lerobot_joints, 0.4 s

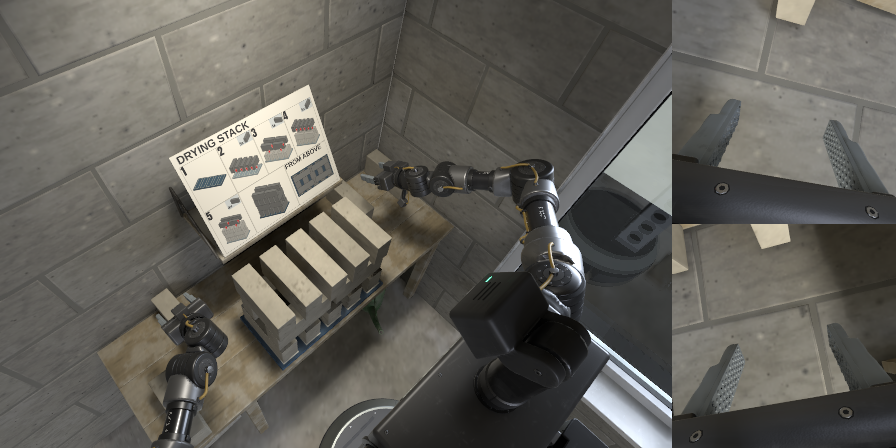R joints 64 60 -93 85 -4 -25 94, 694 -473 996, 84 -1 -54, 2 100 0, 74. L joints 49 40 -68 95 -9 -58 83, 697 271 996, 84 6 -54, -8 100 -1, 74. Torso joints 869. Base. Camera 124 297 2068, 38 -41 -83, -67 -74 5
{"right_j1.pos": 63.9, "right_j2.pos": 59.7, "right_j3.pos": -93.0, "right_j4.pos": 84.6, "right_j5.pos": -4.4, "right_j6.pos": -25.5, "right_j7.pos": 93.7, "right_grip.pos": 67, "left_j1.pos": 48.6, "left_j2.pos": 39.7, "left_j3.pos": -68.1, "left_j4.pos": 94.6, "left_j5.pos": -8.7, "left_j6.pos": -57.5, "left_j7.pos": 83.0, "left_grip.pos": 67, "t1.pos": 868.7, "forward.pos": 0.0, "left.pos": 0.0, "turn_left.pos": 0.0}

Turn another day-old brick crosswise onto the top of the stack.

{"right_j1.pos": 64.3, "right_j2.pos": 60.0, "right_j3.pos": -92.8, "right_j4.pos": 85.1, "right_j5.pos": -4.9, "right_j6.pos": -25.7, "right_j7.pos": 93.8, "right_grip.pos": 67, "left_j1.pos": 48.7, "left_j2.pos": 39.8, "left_j3.pos": -67.8, "left_j4.pos": 95.0, "left_j5.pos": -9.4, "left_j6.pos": -57.8, "left_j7.pos": 83.3, "left_grip.pos": 67, "t1.pos": 826.8, "forward.pos": 0.0, "left.pos": 0.0, "turn_left.pos": 0.0}
